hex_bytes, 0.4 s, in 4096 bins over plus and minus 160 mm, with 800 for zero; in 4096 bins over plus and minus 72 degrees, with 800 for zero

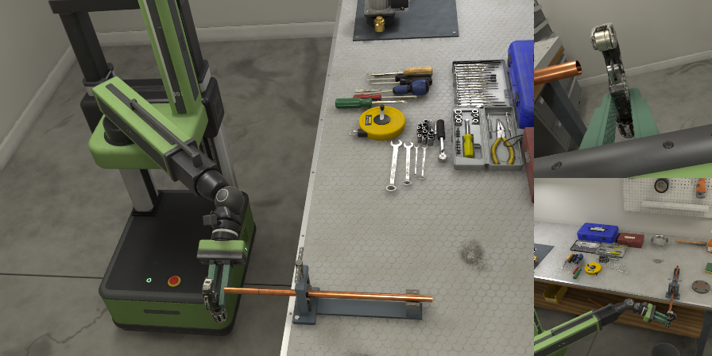R -293 1189 902, -14 33 -93, -99 0 15, 19. Camera 1186, -10 67 74, 99 15 0

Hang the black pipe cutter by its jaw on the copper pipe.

7D87087EB7EF7F57FCFFF
